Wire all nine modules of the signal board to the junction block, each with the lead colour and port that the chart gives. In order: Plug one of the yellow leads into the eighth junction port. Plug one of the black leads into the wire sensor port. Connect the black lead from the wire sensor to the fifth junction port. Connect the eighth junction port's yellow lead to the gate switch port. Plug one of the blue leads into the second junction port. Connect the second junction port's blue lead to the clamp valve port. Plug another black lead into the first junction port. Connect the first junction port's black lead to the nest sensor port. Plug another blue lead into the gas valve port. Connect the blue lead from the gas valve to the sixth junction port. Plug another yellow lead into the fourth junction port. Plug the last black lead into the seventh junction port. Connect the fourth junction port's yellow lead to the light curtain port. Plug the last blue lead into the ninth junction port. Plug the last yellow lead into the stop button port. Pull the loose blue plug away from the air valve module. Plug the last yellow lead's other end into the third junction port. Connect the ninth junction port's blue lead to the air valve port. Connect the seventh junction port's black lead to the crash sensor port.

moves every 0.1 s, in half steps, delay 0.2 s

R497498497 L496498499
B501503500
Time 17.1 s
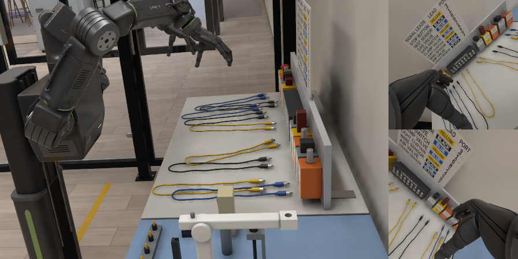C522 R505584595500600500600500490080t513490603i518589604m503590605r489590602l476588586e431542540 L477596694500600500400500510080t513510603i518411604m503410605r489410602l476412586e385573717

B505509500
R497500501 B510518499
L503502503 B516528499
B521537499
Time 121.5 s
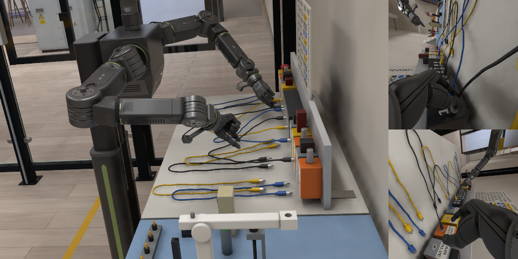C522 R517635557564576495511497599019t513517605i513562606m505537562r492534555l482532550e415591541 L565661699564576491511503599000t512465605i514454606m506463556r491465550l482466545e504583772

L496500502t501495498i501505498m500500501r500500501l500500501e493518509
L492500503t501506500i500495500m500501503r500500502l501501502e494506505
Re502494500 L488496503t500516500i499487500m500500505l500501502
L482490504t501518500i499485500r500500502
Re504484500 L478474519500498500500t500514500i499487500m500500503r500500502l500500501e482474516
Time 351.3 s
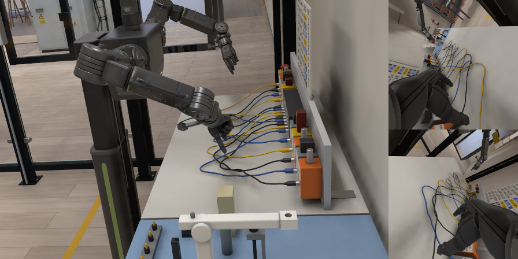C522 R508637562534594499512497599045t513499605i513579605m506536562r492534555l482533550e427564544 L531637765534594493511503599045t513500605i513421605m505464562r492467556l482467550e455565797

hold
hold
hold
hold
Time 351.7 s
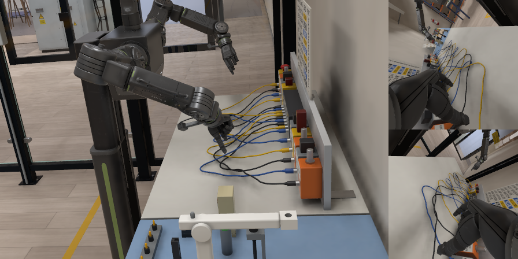C522 R508637562534594499512497599045t513499605i513579605m506536562r492534555l482533550e427564544 L531637765534594493511503599045t513500605i513421605m505464562r492467556l482467550e455565797

done
